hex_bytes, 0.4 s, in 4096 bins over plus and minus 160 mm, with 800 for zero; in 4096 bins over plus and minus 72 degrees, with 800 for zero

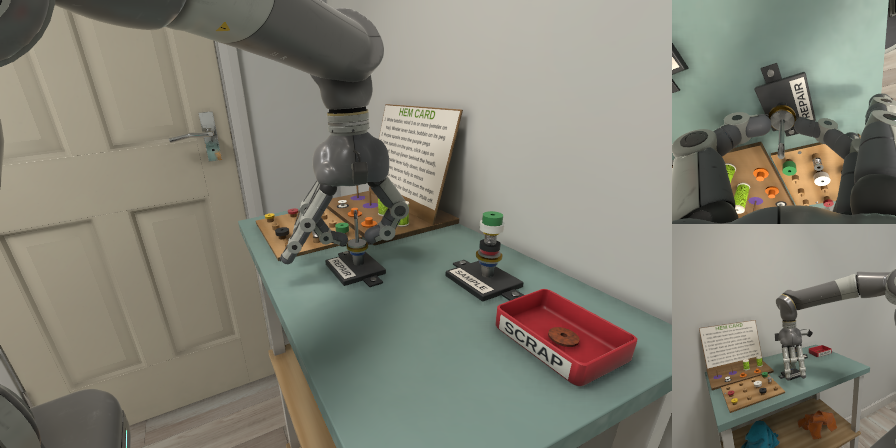R 13 251 527, 0 100 0, -100 0 -4, 27, tips 0 -27 158, 30 109 170, 0 23 160, -30 97 175. Base. Camera 300, -3 38 92, 100 8 0

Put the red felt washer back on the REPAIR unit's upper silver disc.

7FF800781800800800D1480081A7FE8008867918008008008008E576A800800800
